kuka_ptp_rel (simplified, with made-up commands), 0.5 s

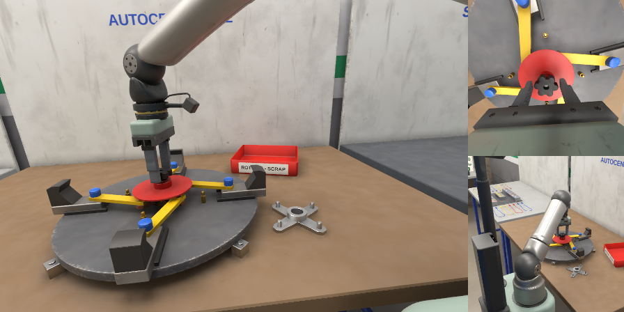R joints -29 53 29 71 -26 62 -19, 489 458 109, 0 0 -100, -98 17 0, 55. Torso joints 554. Camera -4 332 287, 95 -8 -30, -9 -99 -5

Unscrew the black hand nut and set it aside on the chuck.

PTP_REL {A1 -7.55, A2 -2.29, A3 -13.94, A4 -0.08, A5 12.59, A6 -2.09, A7 55.12}
